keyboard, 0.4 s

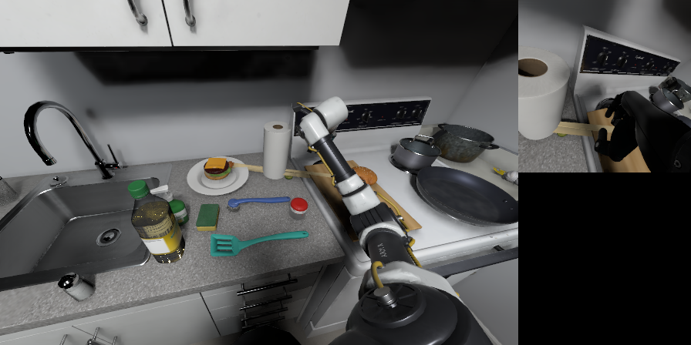R 209 380 624, -15 98 12, 51 -2 86, 11, tips 17 28 106, 17 66 107, 6 43 74, -10 40 66, -22 39 59. Base. Head -33 37. Camera 551, 1 63 78, 100 -2 0

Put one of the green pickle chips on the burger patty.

> a8 f25 w8 q2 j1 z16 thumb -2 -12 1 index -1 11 0
